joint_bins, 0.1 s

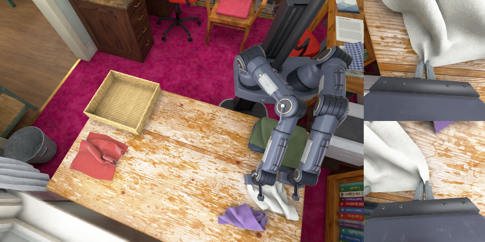R joints -22 87 -53 54 42 56 -16, 629 -152 785, 0 0 -100, 4 -100 0, 4. L joints -26 88 -33 47 18 54 -5, 618 21 776, 0 0 -100, -27 -96 0, 5. Torso joints 565. Base. Camera 752 -482 1837, -41 -6 -91, -7 100 -4

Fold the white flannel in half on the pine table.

128 128 128 128 128 128 128 0 128 128 128 128 128 128 128 13 128 128 128 128
